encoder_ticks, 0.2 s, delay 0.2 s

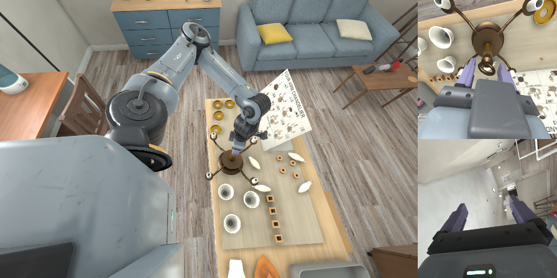R joints -20 139 -18 126 57 -50 26, 579 -395 1482, 98 -5 18, 18 24 -95, 94. L joints 70 73 -94 125 -74 -17 -62, 322 345 1041, 0 0 -100, 36 93 0, 52. Torso joints 611. Base. Head 85 63. Camera 165 62 1723, 4 44 -89, 100 -9 0
1822,3624,1847,3485,2698,1479,2347,94,2848,2884,977,3469,1207,1851,1344,52,611,0,0,2048,3015,2770

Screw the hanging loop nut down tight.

1821,3624,1847,3484,2698,1479,2347,94,2846,2884,981,3471,1205,1848,1917,52,611,0,0,2048,3014,2770
